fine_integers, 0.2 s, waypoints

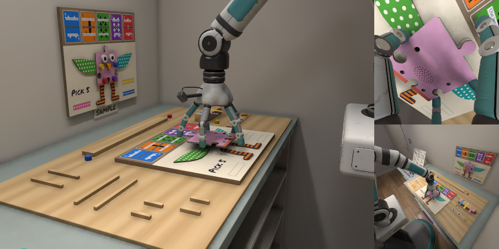R 495 -4 51, -1 0 -100, 0 -100 0, 127, tips 0 -75 147, 89 -29 145, 41 56 147, -42 57 146, -89 -29 145. Base. Camera 174 867 336, 40 -88 -27, -91 -42 0
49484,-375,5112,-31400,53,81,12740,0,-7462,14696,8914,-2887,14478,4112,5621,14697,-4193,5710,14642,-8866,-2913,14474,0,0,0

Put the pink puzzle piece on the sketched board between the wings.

49518,-447,4988,-31382,55,72,11258,0,-6534,14775,8904,-2882,14481,3964,4943,14756,-4054,5152,14673,-8871,-2925,14467,-1,-12,2
